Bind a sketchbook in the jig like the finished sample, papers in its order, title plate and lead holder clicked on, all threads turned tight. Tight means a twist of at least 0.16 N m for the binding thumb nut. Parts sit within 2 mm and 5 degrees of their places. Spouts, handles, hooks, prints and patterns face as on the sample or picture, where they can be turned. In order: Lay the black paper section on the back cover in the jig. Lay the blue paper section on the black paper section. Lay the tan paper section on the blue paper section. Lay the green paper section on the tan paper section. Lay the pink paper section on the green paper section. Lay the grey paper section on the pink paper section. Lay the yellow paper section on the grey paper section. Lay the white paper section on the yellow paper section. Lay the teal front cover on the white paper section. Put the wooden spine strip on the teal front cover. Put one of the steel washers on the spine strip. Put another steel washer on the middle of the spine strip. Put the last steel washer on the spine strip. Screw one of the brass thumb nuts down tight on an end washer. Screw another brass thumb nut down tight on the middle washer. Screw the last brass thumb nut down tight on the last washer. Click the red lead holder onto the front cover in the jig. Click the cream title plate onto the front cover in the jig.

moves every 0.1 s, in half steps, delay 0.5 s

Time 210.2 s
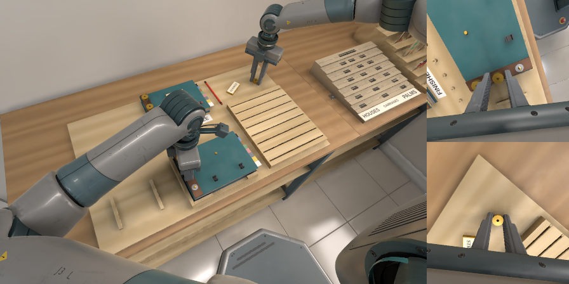C557 R554672436500600501585500448023e622568397 L492657324500600500537500407032e436594260

L503496500500658500500
L503496500500658500500e492466514
L503496500500658500500
L503496500502658501500
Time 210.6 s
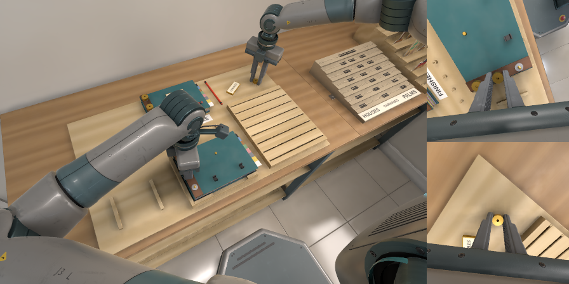C557 R554672436500600501585500448023e622568397 L492657323500600500503500400023e435591260

L503496500502660501500
L503496500500660500500e493468512
L503498500500660500500
L503498500500658500500
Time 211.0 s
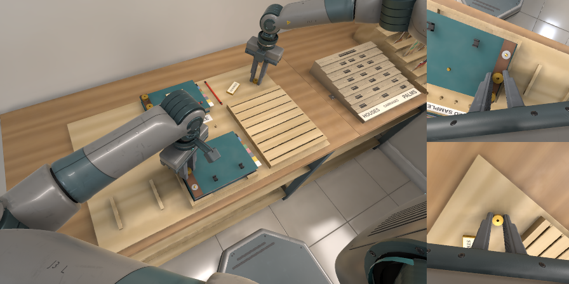C557 R554672436500600501585500448023e622568397 L492657323500600500429500430023e433586262

L503498500500658500500e494466513
L503498500500658500500
L503498500500660500500
L503498500500660500500
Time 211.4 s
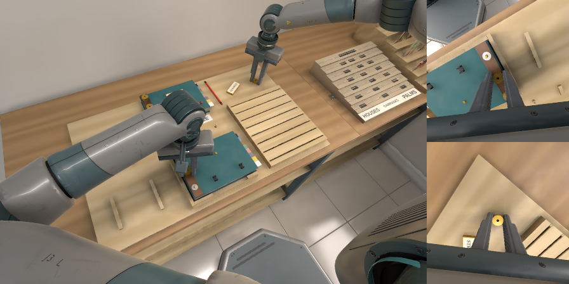C557 R554672436500600501585500447023e622568397 L491658323500600500400500505023e432582263

L503498500500660500500
L503498500500658500500e497470513
L503498500500658500500
L503498500500658500500
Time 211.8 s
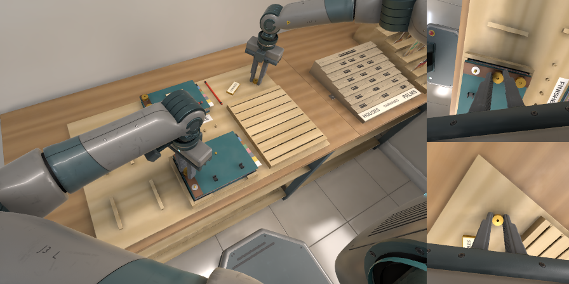C557 R554672436500600501585500448023e622568397 L491658323500600500437500577023e432577265

L503498500500660500500
L503498500500660500500e500470516
L503498500500660500500
L503498500500658500500
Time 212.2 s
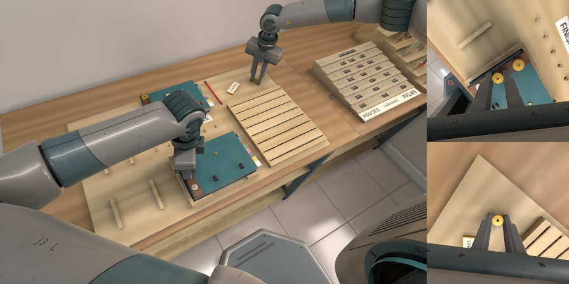C557 R554672436500600501585500448023e622568397 L491658323500600500515500599023e431572267

L503498500500658500500
L501498498500658500500e503466518
L501498498500654500500
L501498498500618500500
